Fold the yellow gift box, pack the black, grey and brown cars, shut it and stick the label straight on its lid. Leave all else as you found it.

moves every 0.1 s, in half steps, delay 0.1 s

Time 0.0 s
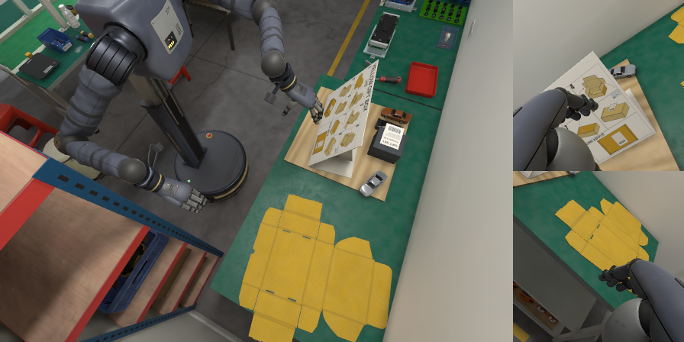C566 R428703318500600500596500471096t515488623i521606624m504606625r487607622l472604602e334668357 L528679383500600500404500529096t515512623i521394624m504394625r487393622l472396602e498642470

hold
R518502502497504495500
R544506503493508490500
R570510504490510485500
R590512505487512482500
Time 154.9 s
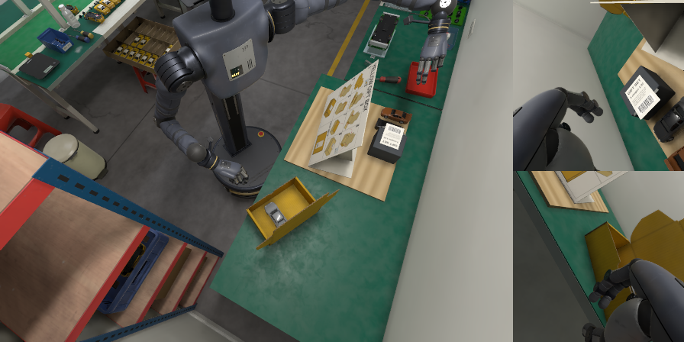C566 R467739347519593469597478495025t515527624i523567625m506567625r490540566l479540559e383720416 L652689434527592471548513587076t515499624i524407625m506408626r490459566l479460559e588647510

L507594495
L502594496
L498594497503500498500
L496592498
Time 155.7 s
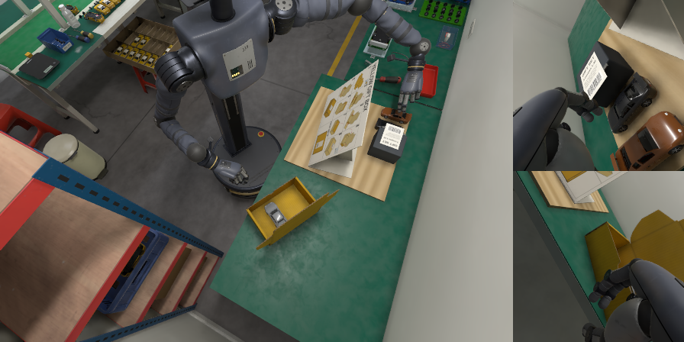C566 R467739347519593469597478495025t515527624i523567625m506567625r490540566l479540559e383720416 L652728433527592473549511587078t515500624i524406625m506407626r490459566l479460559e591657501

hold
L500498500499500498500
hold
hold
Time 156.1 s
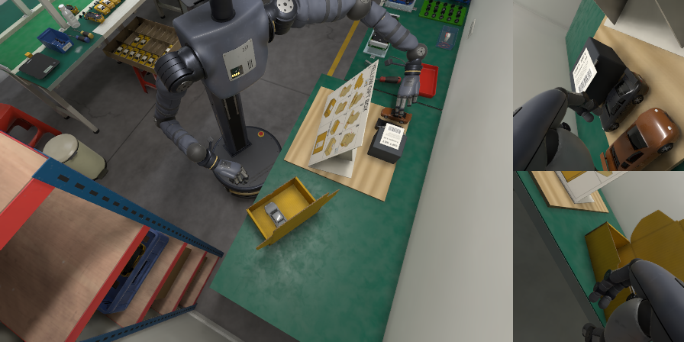C566 R467739347519593469597478495025t515527624i523567625m506567625r490540566l479540559e383720416 L652734432528592473549511587078t515500624i524406625m506407625r490459566l479460559e591661501

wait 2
L498498501
hold
L500498500
hold
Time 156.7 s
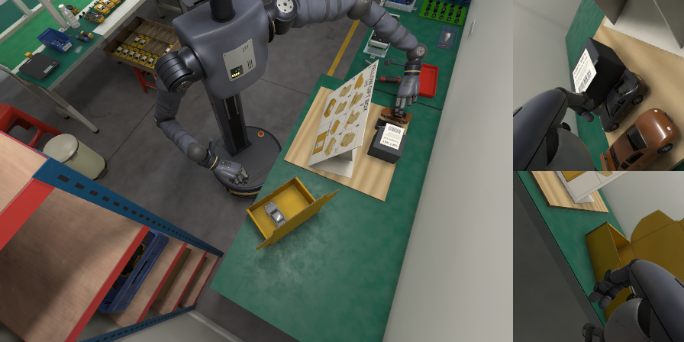C566 R467739347519593469597478495025t515527624i523567625m506567625r490540566l479540559e383720416 L652733433528592472549511587078t515500624i524406625m506407626r490459566l479460559e591660501

hold
L500504500t500499500i500501500m500501500
L500522500t500495500i500505500m500505500
L500540500500498500500
L500548500t500495500i500505500m500505500e498534487
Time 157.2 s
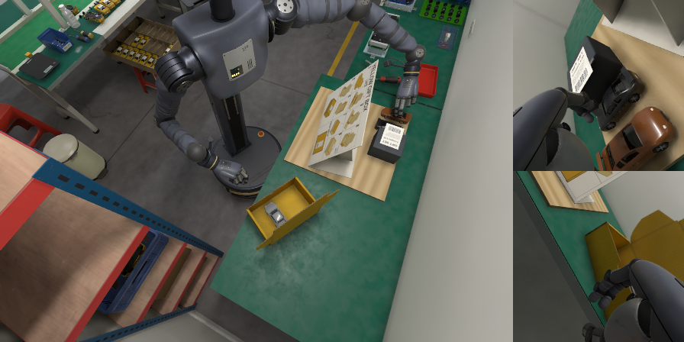C566 R467739347519593469597478495025t515527624i523567625m506567625r490540566l479540559e383720416 L652737433528592473549511587073t515497624i524409625m506410626r490459566l479460559e591661500

L500548503t500495500i500505500m500505500e495538486
L500538503i500505500m500505500e497530485
L500526500t500496500i500505500m500505500e497520490
L500514500t500496500i500505500m500505500
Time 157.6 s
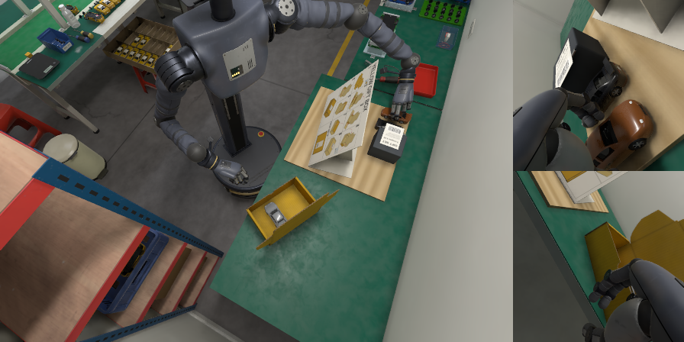C566 R467739347519593469597478495025t515527624i523567625m506567625r490540566l479540559e383720416 L652746433528592473548511587061t515492624i524415625m506416626r490459566l479460559e590668497

Lt500496500i500505500m500505500
Lt500496500i500505500m500505500
Lt500496500i500505500m500505500
Lt500496500i500505500m500505500
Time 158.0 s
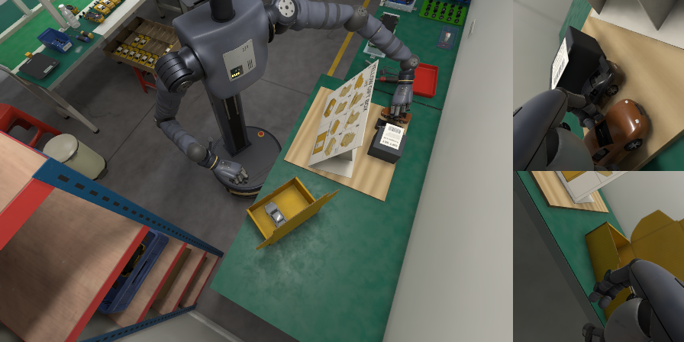C566 R467739347519593469597478495025t515527624i523567625m506567625r490540566l479540559e383720416 L652747433528592473548511587051t515487624i524421625m506421626r490459566l479460559e590670496

Lt500501500i500501500m500501500
Lt501489499i499504499m500505498r500500499l500500499
Lt502477496i499509498m500509497r500500497l500500497
Lt502469493i498513497m500513496
Lt502471494i499513498r500500497
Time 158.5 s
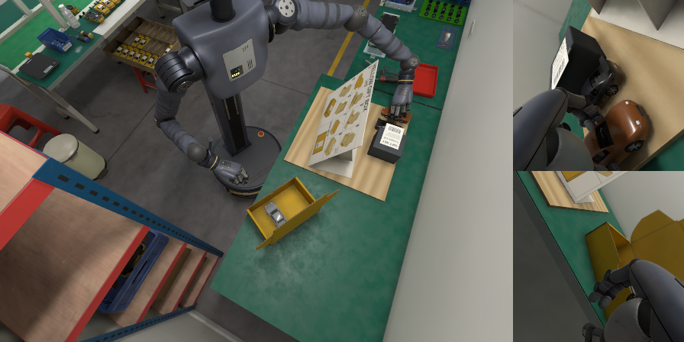C566 R467739347519593469597478495025t515527624i523567625m506567625r490540566l479540559e383720416 L652747433528592473548511587047t515486624i524424625m506424625r490459564l479460558e590670496

L499496498t502471493i499515497m499515496r500500497l501499498
L497474495500502500500l501499498
L493450487500504500500r500500497l501499498e498486521
L489428474501506502500m500515496l500500498e497480520
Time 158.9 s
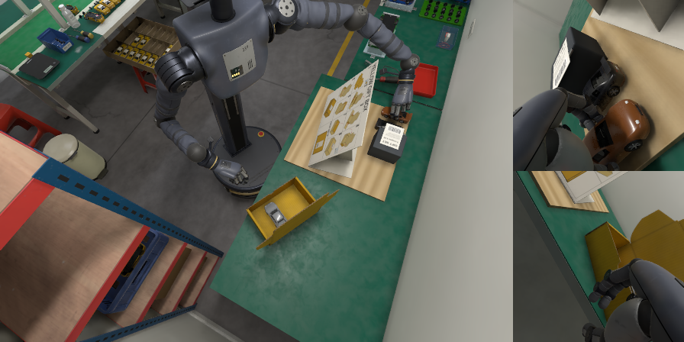C566 R467739347519593469597478495025t515527624i523567625m506567625r490540566l479540559e383720416 L652745432528592473548511587046t515485624i524424625m506424625r490459561l479460555e590669497

L480416458503508500500r500499497l500500498
L474414447503510500500
L469420439504510502500r500499498l500499498
L466424436502510503500
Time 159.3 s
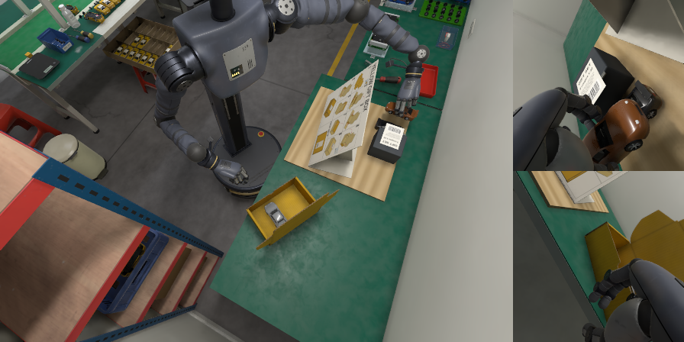C566 R467739347519593469597478495025t515527624i523567625m506567625r490540566l479540559e383720416 L648728424526593473553510584046t515485624i524424625m506424625r490459558l479459553e591663500

L462428434502510503500
L459430433501510502500r499499499
L457430433501510502500
L455432434501510502500
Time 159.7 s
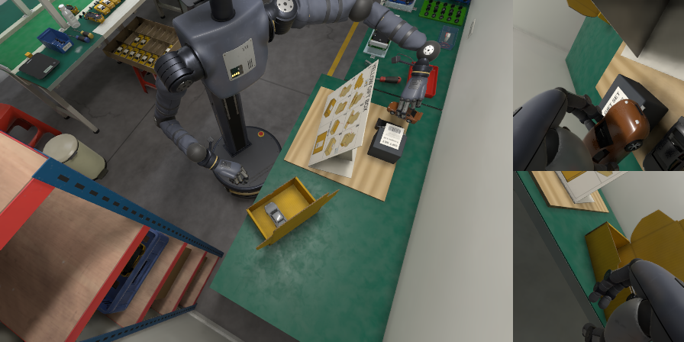C566 R467739347519593469597478495025t515527624i523567625m506567625r490540566l479540559e383720416 L641714412523594473559509581046t515485624i524424625m506424625r490458557l478459551e592659496

L455434434501510502500e510482466
L451434434500510503500e510480463
L447434437500510503500e507482465
L443438440500510503500e508484463
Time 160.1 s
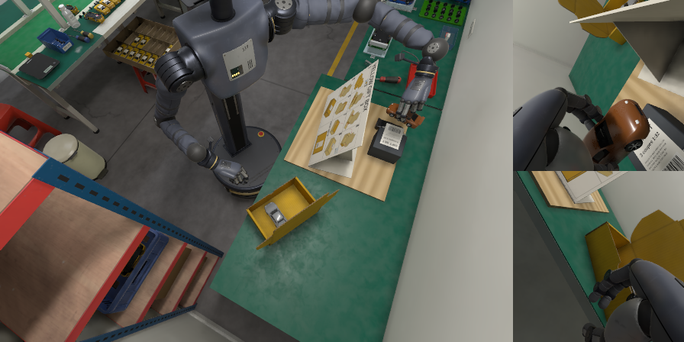C566 R467739347519593469597478495025t515527624i523567625m506567625r490540566l479540559e383720416 L629697395519594472565509575046t515485624i524424625m506424625r490458556l478458551e594656489

L441438441500510503500e506482461
L438440441498508504500
L434442442497508502500
L430448444497510502500
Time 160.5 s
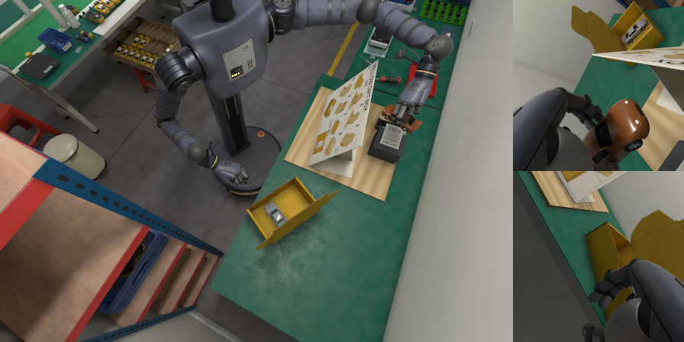C566 R467739347519593469597478495025t515527624i523567625m506567625r490540566l479540559e383720416 L616683382515594470570511570046t515485624i524424625m506424625r490458556l478458551e596652481

L427452446497510502500
L421458448498508501500e500484466
L415462450497508500500e497482468
L411474455496508501500e498488467
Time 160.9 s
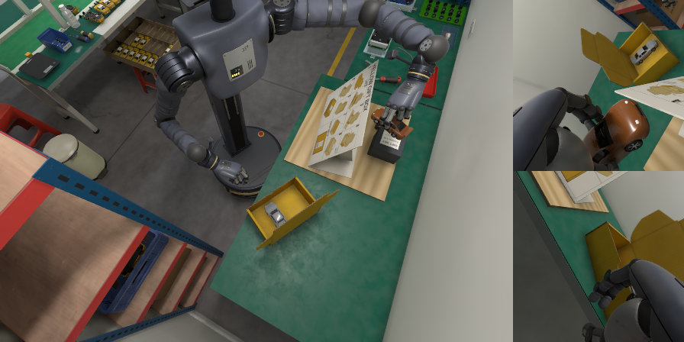C566 R467739347519593469597478495025t515527624i523567625m506567625r490540566l479540559e383720416 L599673370512594468575513565046t515485624i524424625m506424625r490458556l478458551e596649472

L408486458496506501500e498492470
L406500461496504498500
L404512465496504498500
L406526471496504498500
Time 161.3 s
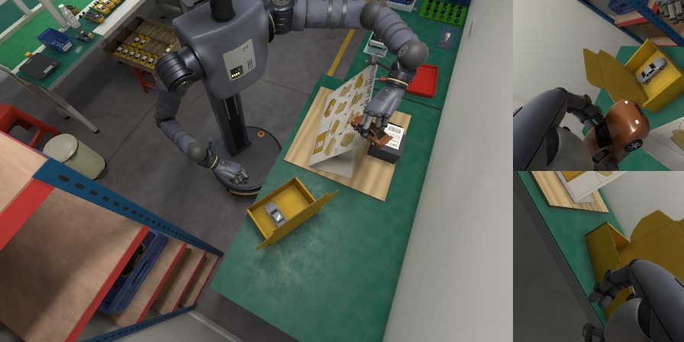C566 R467739347519593469597478495025t515527624i523567625m506567625r490540566l479540559e383720416 L579669360511593465578514561046t515485624i524424625m506424625r490458556l478458551e595647465

L408536475498502497500
L409548476498502497500e495504469
L414556476498502497500
L418560475499500496500
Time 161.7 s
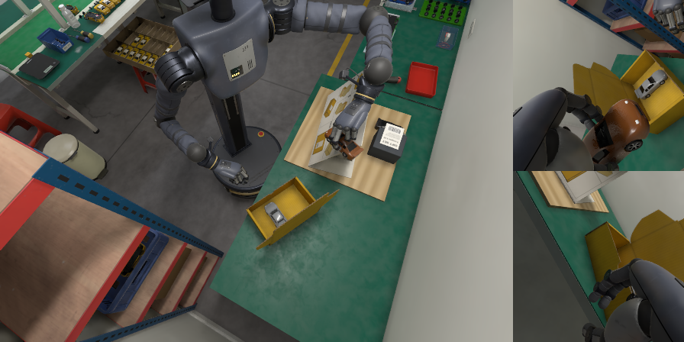C566 R467739347519593469597478495025t515527624i523567625m506567625r490540566l479540559e383720416 L558677354513592463579513560046t515485624i524424625m506424625r490458556l478458551e594649459

L424564473
L431568468499502498500
L434570463499504498500
L440572457499504498500e473526438
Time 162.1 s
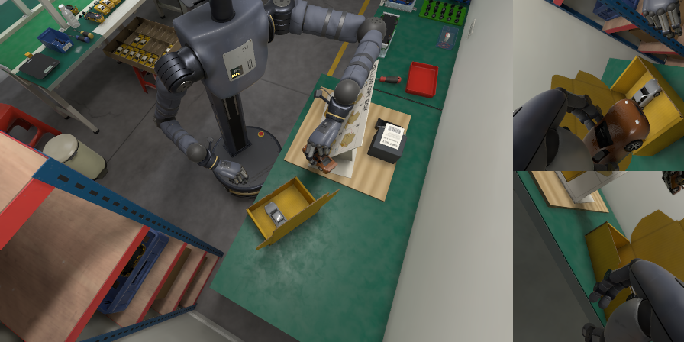C566 R467739347519593469597478495025t515527624i523567625m506567625r490540566l479540559e383720416 L543690349515592463580511559046t515485624i524424625m506424625r490458556l478458551e591653449

L445572451
L453572445500504500500
L458574441500506500500
L464574440500506500500
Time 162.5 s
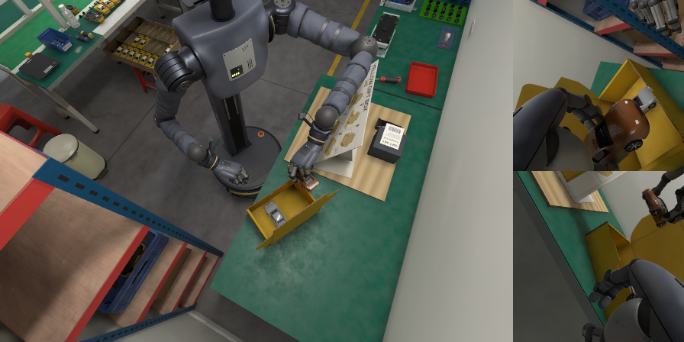C566 R467739347519593469597478495025t515527624i523567625m506567625r490540566l479540559e383720416 L530706339514592462581511557046t515485624i524424625m506424625r490458556l478458551e584660435

L471576439501506502500
L482584451501506502500
L490584468498506501500
L497554485498504501500
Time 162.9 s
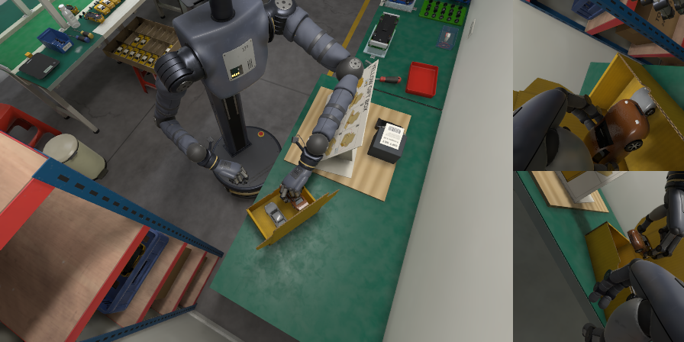C566 R467739347519593469597478495025t515527624i523567625m506567625r490540566l479540559e383720416 L522726325512592463584511553046t515485624i524424625m506424625r490458556l478458551e573671423

Le495506496
Lt501471493r500499499
L501498502
hold
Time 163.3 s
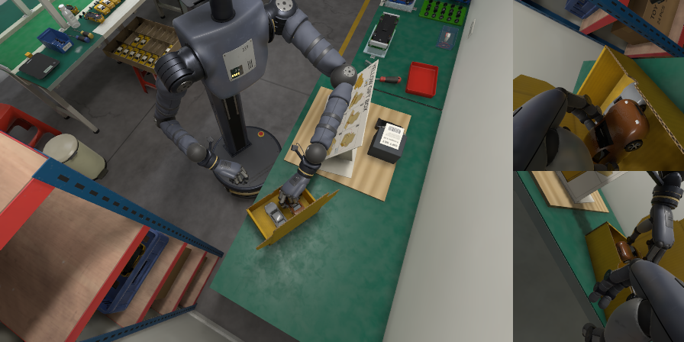C566 R467739347519593469597478495025t515527624i523567625m506567625r490540566l479540559e383720416 L521733323510592462585511551046t515485624i524424625m506424625r490457556l478458551e570675422

hold
L502498499
hold
hold
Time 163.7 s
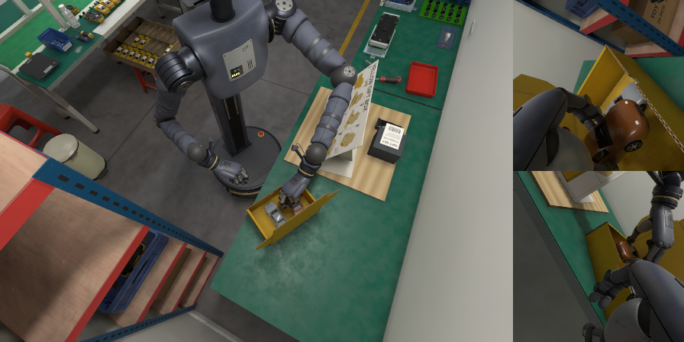C566 R467739347519593469597478495025t515527624i523567625m506567625r490540566l479540559e383720416 L521733322510592462585511551046t515485624i524424625m506424625r490457556l478458551e570675422

hold
L500518500
L500538500
L501554502
L501560502
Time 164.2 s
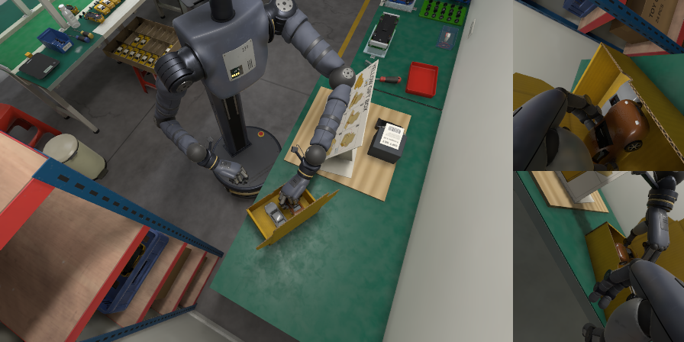C566 R467739347519593469597478495025t515527624i523567625m506567625r490540566l479540559e383720416 L521735322510592462585511551046t515485624i524424625m506424625r490457556l478458551e569677422

L500552500
L499534498
L495518496
L488506494
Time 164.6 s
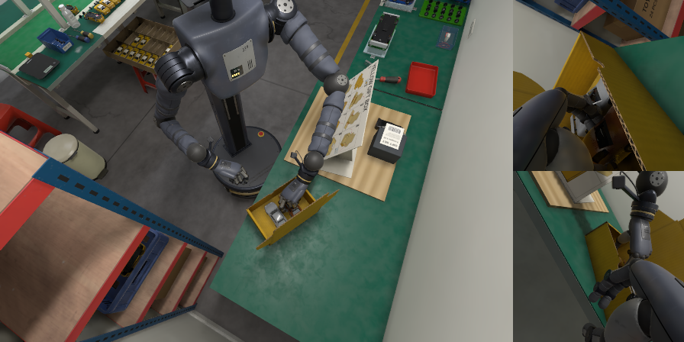C566 R467739347519593469597478495025t515527624i523567625m506567625r490540566l479540559e383720416 L521747322510592462585512551046t515485624i524424625m506424625r490457556l478458551e565684422

L477500485e482492478
L464500477
L461500474
L463500475
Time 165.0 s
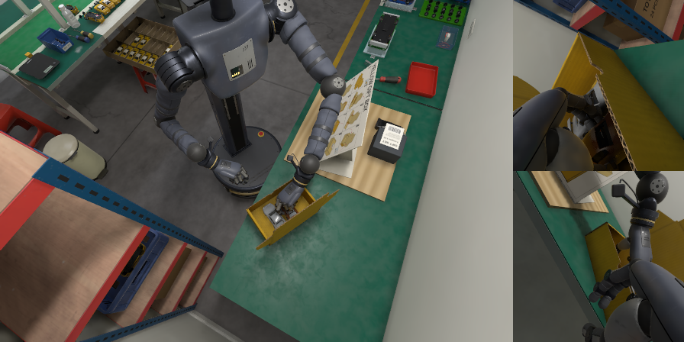C566 R467739347519593469597478495025t515527624i523567625m506567625r490540566l479540559e383720416 L517748319510592462585511551046t514485624i524424625m506424625r490457556l478458551e561683418

L472502481
L483502487
L493502493
hold
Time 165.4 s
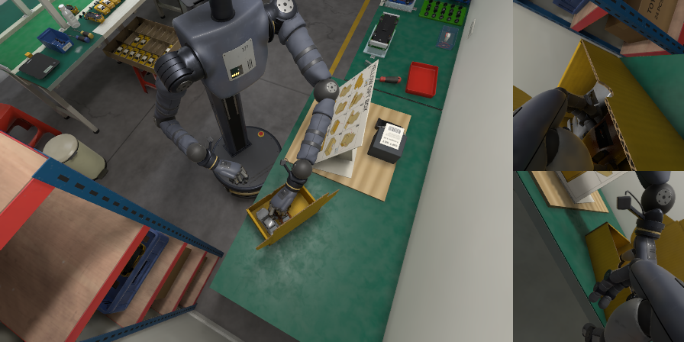C566 R467739347519593469597478495025t515527624i523567625m506567625r490540566l479540559e383720416 L511748315510592462585512551046t514485624i524424625m506424625r490457556l478458551e555684414

hold
Lt503470493i498514498
Lt502477496i499511499m500511498
Lt501492499i500504499m500504499
L498500501t500501500i500499500m500499500
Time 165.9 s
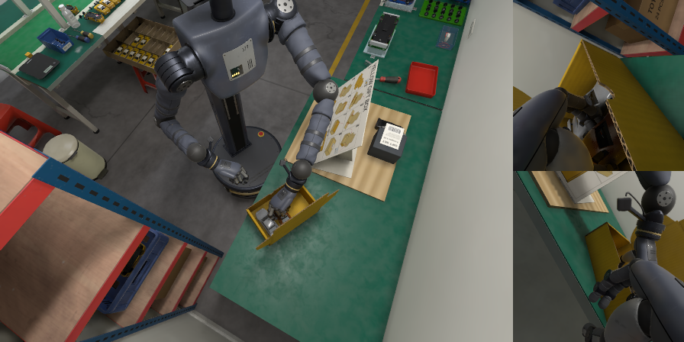C566 R467739347519593469597478495025t515527624i523567625m506567625r490540566l479540559e383720416 L510748315510592462585512551046t514485624i524424626m506424625r490457556l478458551e554684414

Lt500502500i500498500m500498500
Lt500502500i500496500m500496500
L503498500t500503500i500496500m500495500
L504492502
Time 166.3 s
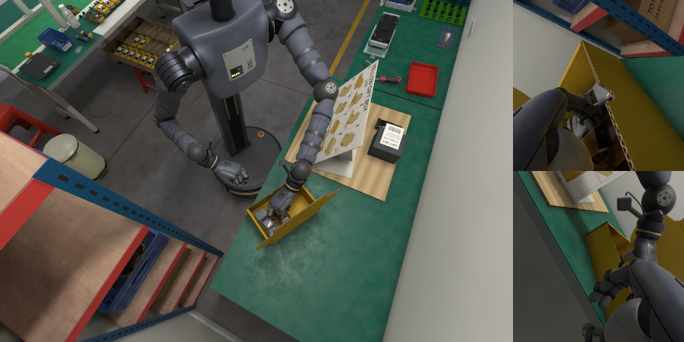C566 R467739347519593469597478495025t515527624i523567625m506567625r490540566l479540559e383720416 L510748315510592462585512551052t514488624i524421625m506422625r490457556l478458551e554684414

L504482502
L503474500t501500500r500502504l500501502
L501470502t501498500r500501504l501502505
L498462501r500502507l500501504
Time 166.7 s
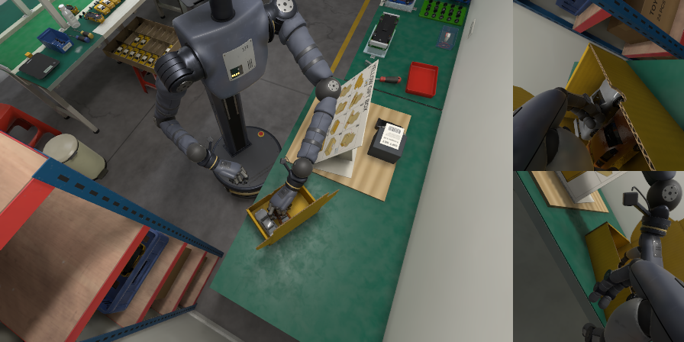C566 R467739347519593469597478495025t515527624i523567625m506567625r490540566l479540559e383720416 L510744315510592462585512551056t515490624i524419625m506418625r490458558l478459552e556682414

L505436504r500500504
L513412511500498500500t500499500r500500503l500500502e542444507
L530410525498496501500r500500502e556444524
L546422543498496504500t500499500r500500502e565456542
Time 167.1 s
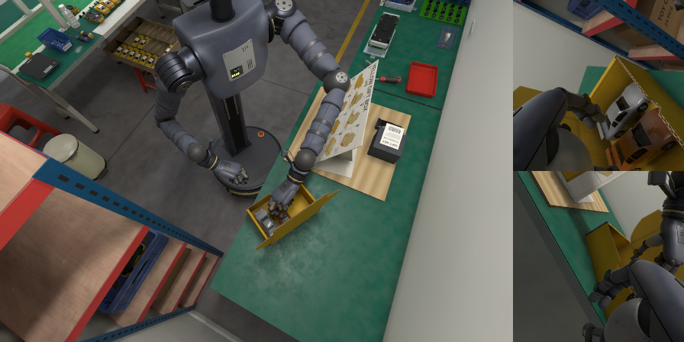C566 R467739347519593469597478495025t515527624i523567625m506567625r490540566l479540559e383720416 L512729317511592462585512552055t515489624i524419625m506418625r490459563l478460556e562674415

L558434554498498504500r500500502l500500502
L566442558496498505500r500500502
L569448562497498507500
L570450563497500507500r500501501l501500501
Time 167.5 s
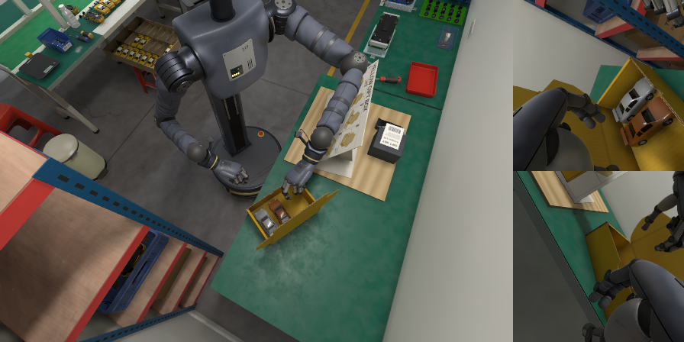C566 R467739347519593469597478495025t515527624i523567625m506567625r490540566l479540559e383720416 L526714328509591459583516554054t515488624i524419625m506418625r490459565l478460558e577666427

L567450563496502505500e548484581
L567450563495502506500l501501501e542484583
L566446561495502506500e535488583
L565442559496504508500e527492579
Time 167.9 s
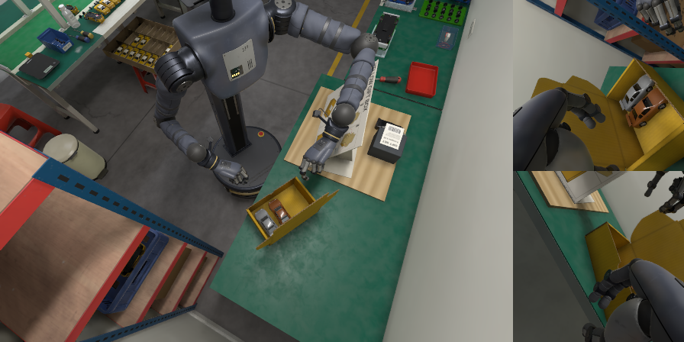C566 R467739347519593469597478495025t515527624i523567625m506567625r490540566l479540559e383720416 L541703342504590456582522552054t515488624i524419625m506418625r490460566l479461559e588663445

L562440559496504508500e522490575
L561438557493504507500e518488576
L561436557492504506500
L561436557492506506500
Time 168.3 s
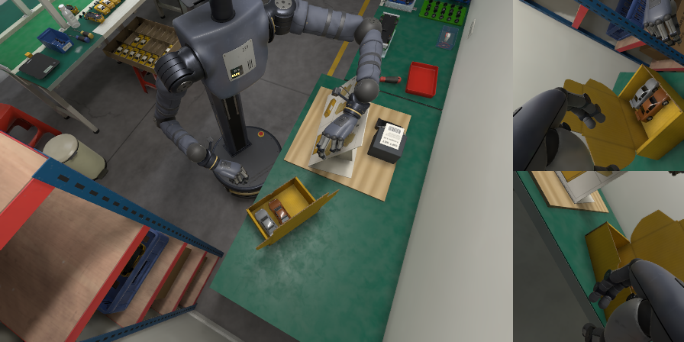C566 R467739347519593469597478495025t515527624i523567625m506567625r490540566l479540559e383720416 L555689355498587451582529549054t515488624i524419625m506418625r490460566l479461560e594660463

L562438556491506509500
L565442557491504509500
L571450558492504506500
L576460559491502504500e498488556
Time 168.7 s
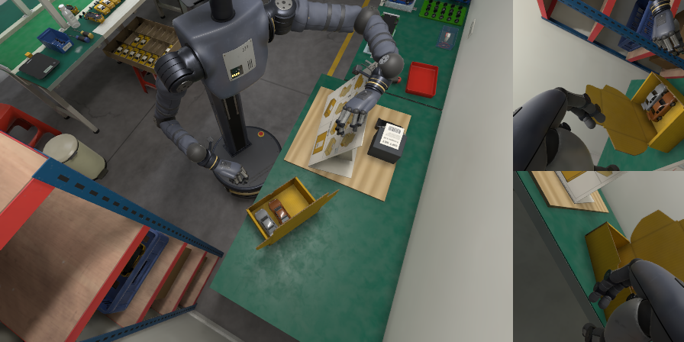C566 R467739347519593469597478495025t515527624i523567625m506567625r490540566l479540559e383720416 L569675368492583445582536543054t515488624i524419625m506418625r490460566l479461560e595659477

L580474561492500503500
L585486560492500503500
L585504557494498502500
L586518554494496499500
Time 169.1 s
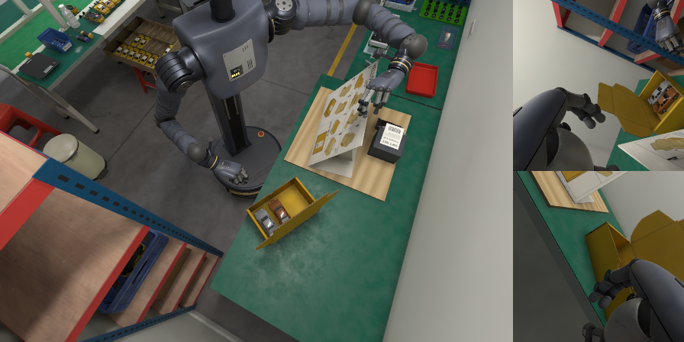C566 R467739347519593469597478495025t515527624i523567625m506567625r490540566l479540559e383720416 L584670379490580441582541541054t515488624i524419625m506418625r490460566l479461560e594658489

L586530552496496498500e492502530
L583538551499494498500e495496523
L581544548499492498500
L578550547498492497500
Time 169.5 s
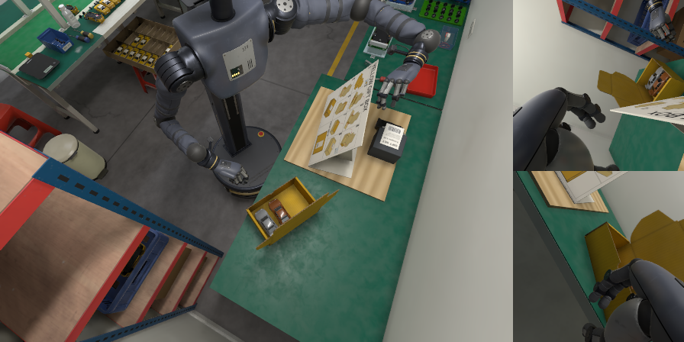C566 R467739347519593469597478495025t515527624i523567625m506567625r490540566l479540559e383720416 L606677392493578437580542542054t515488624i524419625m506418625r490460566l479461560e593659496

L574554545499492496500
L571556545501490494500
L569560544501488494500
L566566544501488494500
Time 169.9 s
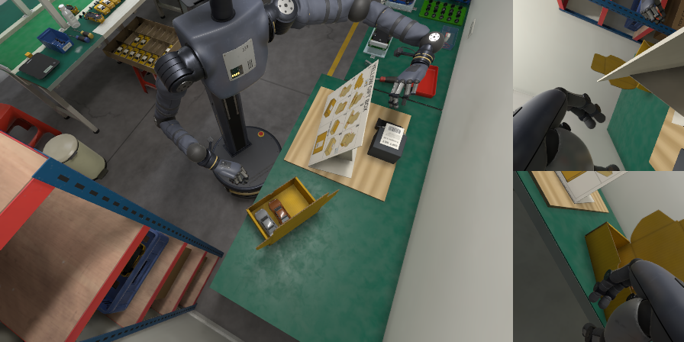C566 R467739347519593469597478495025t515527624i523567625m506567625r490540566l479540559e383720416 L623689402499577436578540548054t515488624i524419625m506418625r490460566l479461560e592661499

L561570545501488494500
L554572545503486493500e496510505
L538568539503484493500
L524560534503486493500
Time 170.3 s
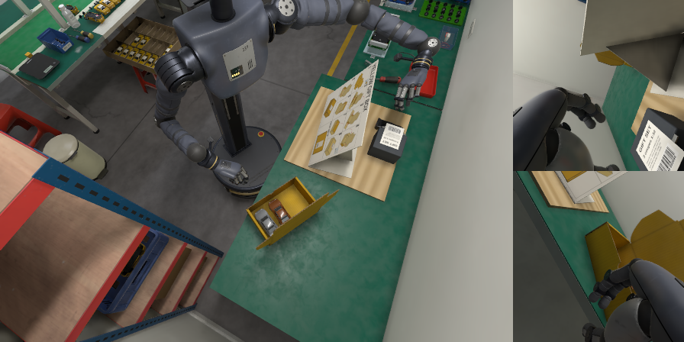C566 R467739347519593469597478495025t515527624i523567625m506567625r490540566l479540559e383720416 L636705412509577437575536556054t515488624i524419625m506418625r490460566l479461560e591664499

L510558532504486492500
L502556530504484492500e482512537
L493558532504482492500e480512544
L485558530506480491500e477502551
